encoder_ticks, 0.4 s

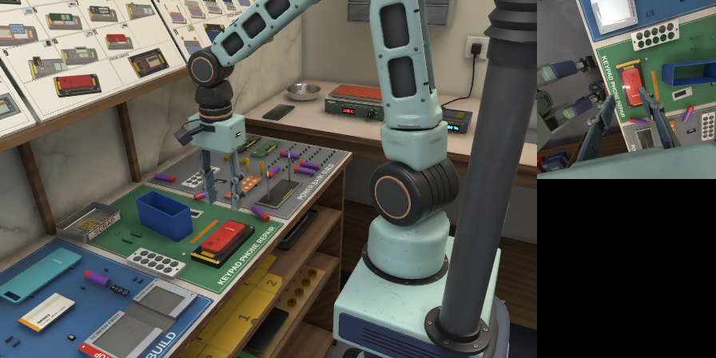R joints 25 8 29 120 -4 52 96, 411 13 141, 1 0 -100, 100 0 1, 52. Torso joints 328. Base. Camera -89 671 623, 45 -76 -47, -87 -49 -4
2330,2137,2373,3414,1997,2645,3140,52,328,0,0,2048

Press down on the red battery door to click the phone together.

2341,2078,2370,3421,2034,2690,3107,83,328,0,0,2048
